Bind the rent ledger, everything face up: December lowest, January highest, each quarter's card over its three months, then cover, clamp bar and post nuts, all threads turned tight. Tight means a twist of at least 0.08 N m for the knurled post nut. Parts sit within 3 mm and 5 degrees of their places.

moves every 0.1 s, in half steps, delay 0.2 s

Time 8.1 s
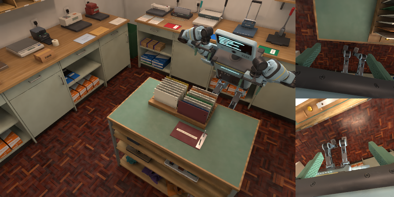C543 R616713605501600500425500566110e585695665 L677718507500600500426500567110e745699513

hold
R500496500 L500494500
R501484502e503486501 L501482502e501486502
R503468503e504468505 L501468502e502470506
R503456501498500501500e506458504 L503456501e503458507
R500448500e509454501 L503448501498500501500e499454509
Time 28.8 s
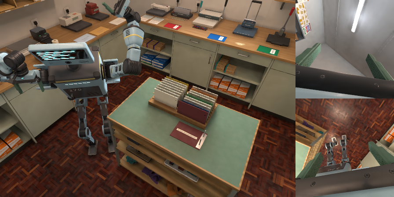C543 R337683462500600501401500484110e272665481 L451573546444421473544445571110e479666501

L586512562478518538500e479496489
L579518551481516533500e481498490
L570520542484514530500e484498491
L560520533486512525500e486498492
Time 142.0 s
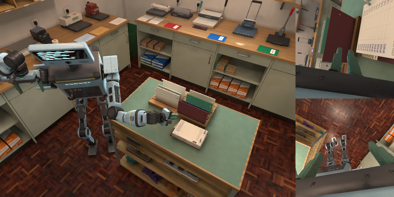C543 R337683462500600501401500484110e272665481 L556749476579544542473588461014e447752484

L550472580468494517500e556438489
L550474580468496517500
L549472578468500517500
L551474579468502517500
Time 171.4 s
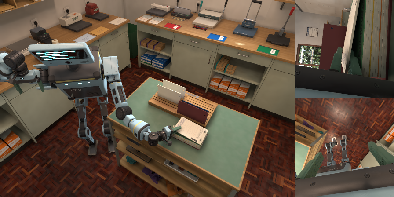C543 R337683462500600501401500484110e272665481 L561769464588507547490599504014e460762494

L470500484
L438500466
L421500455
L422494457498500501500
L444470470491500504500
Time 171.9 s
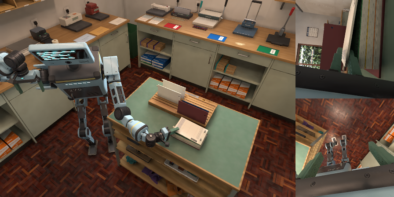C543 R338683462500600501401500484110e272665481 L555770460588507547490599504014e456763492

L472442487482498509500
L489418500477496513500e466460468
L495406510473494514500e471448464
L497406527471490513500
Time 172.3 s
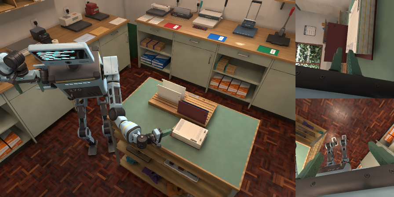C543 R337683462500600501401500484110e272665481 L543763454588513546486599497014e447760489

L497410542470486511500
L494422558472482511500
L493432571473478508500
L491440578475474507500
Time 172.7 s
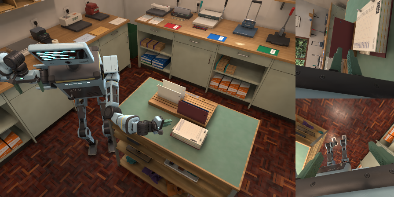C543 R337683462500600501401500484110e272665481 L542743459582532547477594475014e442749482

L490446581475472507500e502458484
L490450585475474507500e505456485
L491452589473476508500e508454486
L493456593471482509500
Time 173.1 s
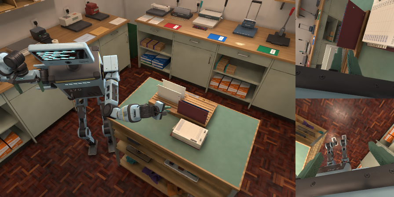C543 R337683462500600501401500484110e272665481 L540729476570547553478585453014e442741478

L491466595472488511500
L490478598470494511500
L491488595468502510500
L494498590469510510500
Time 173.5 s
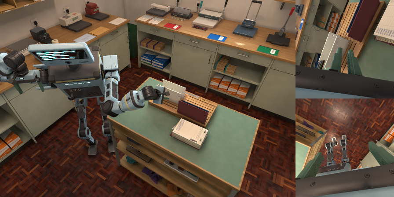C543 R337683462500600501401500484110e272665481 L538720496559563550480572433014e444731475

L495510581472516511500
L496516574473520508500
L495518570475522507500
L495522570475522507500
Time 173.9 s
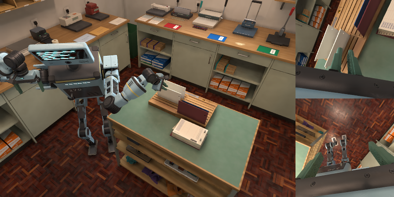C543 R337683462500600501401500484110e272665481 L536720515556577529470552420014e447720474

L493524571473520508500
L492530576470518511500
L491538578469514514500
L492546580469510514500
